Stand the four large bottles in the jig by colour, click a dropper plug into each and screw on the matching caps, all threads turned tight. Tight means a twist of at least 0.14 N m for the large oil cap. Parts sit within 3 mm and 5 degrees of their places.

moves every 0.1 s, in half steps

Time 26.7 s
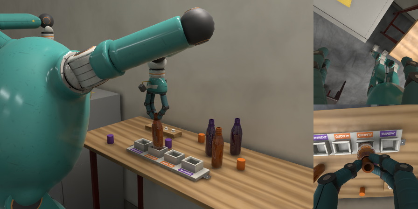C515 R499583512500600501428500570010t500487645i512513647m488515646e525501445 L365552611500600500597500475126t500575645i512426647m488426647e300499574

R509528501
R506520502498500499500
hold
hold
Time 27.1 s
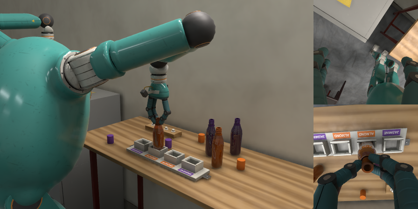C515 R500587512500600500428500570010t500486645i512513646m488515646e526502447 L365552611500600500597500475126t500575645i512426647m488426647e300499574

R501502498
hold
R500502500500500500500t500508497i500495498m500495498
Rt500503499i500498499m500498499
Rt500499500i500501500m500501500
R501500498t500498500i500502500m500502500
Rt500497500i500503500m500503500
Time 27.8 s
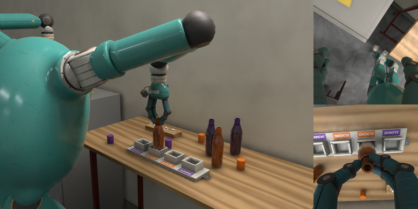C515 R500587512500600500428500570013t500485646i512514646m488516646e526503446 L365552611500600500597500475126t500575645i512426647m488426647e300499574

R500500500t500496500i500504500m500504500
Ri500504501
hold
Ri500501500m500499500
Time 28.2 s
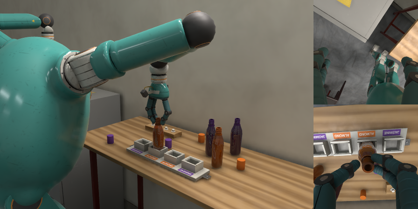C515 R500587512500600500428500570021t500481646i512518647m488520646e526503446 L365552611500600500597500475126t500575645i512426647m488426647e300499574

Rt500499500i500501500
R500498500m500499500
R500488500
R504476498500498500500t500494500i500506500m500506501
R516464494500490500500t500494500e490486475
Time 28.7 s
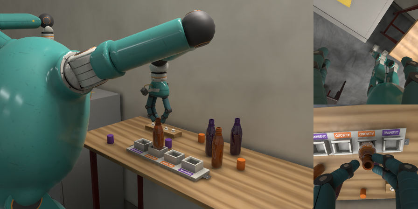C515 R501585512500600500428500569023t500479646i512520646m488519646e526502445 L365552611500600500597500475126t500575645i512426647m488426647e300499574

R534460488500478500500
R563470478500458500500i500503500m500503500
R587484470500444500500
R597490467500438500500
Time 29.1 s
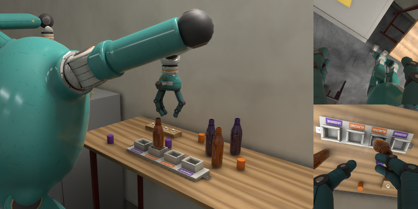C515 R513578507500600500412500547033t500474646i512525647m488525647e523503435 L365552611500600500597500475126t500575645i512426647m488426647e300499574

R600494466500436500500
R600496466498434499500
R599496468498434499500
R597496467501434498500
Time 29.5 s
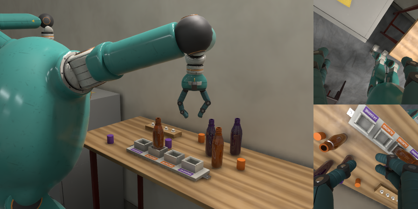C515 R535577500500600500400500501034t500474646i512525647m488525647e521506428 L365552611500600500597500475126t500575645i512426647m488426647e300499574

R594500467501438498500
R582504471501446498500
R563508478499456497500e501498506
R541510488499472497500
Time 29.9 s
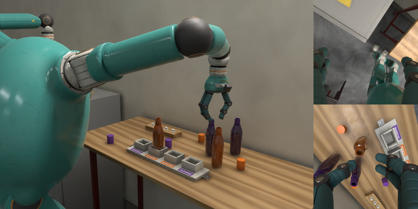C515 R552578494500600500407500463034t500474646i512525647m488525647e521507427 L365552611500600500597500475126t500575645i512426647m488426647e300499574

R519510496501486498500
R507508497500494500500
hold
hold
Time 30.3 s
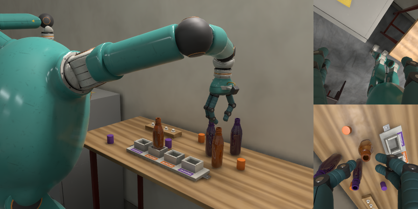C515 R555579493500600500410500456034t500474646i512525647m488525647e521507427 L365552611500600500597500475126t500575645i512426647m488426647e300499574

hold
hold
R501510503
R501522503
R502538504
